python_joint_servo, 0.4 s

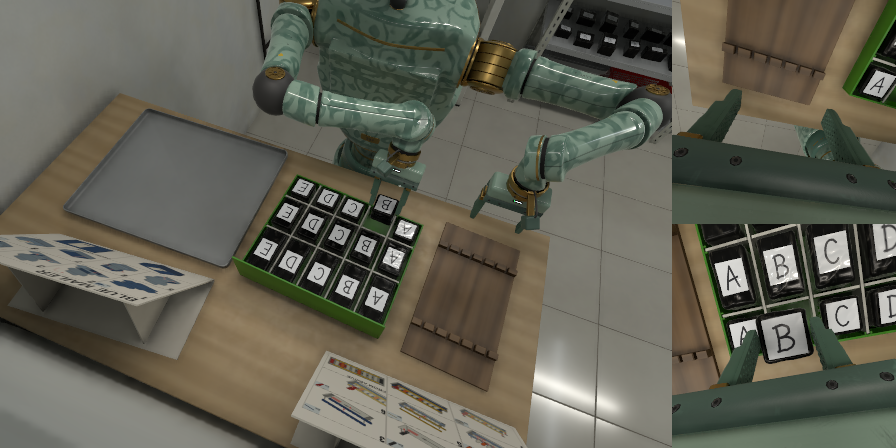R joints 108 -9 -93 97 -144 113 72, 431 121 121, 38 -1 -92, -5 -100 -1, 56. L joints 147 75 -123 121 -114 114 6, 415 360 180, 0 0 -100, 0 -100 0, 89. Torso joints 227. Base. Camera 939 157 880, -47 -14 -87, -37 93 4
right.servo_j([1.894, -0.165, -1.618, 1.691, -2.508, 1.978, 1.252])
right.gripper.move(0.056)
left.servo_j([2.561, 1.307, -2.140, 2.117, -1.986, 1.996, 0.104])
left.gripper.move(0.089)
torso.move(0.227)
base.move(0.000, 0.000, 0.000)

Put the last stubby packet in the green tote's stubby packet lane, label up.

right.servo_j([1.840, -0.150, -1.657, 1.695, -2.538, 1.942, 1.279])
right.gripper.move(0.053)
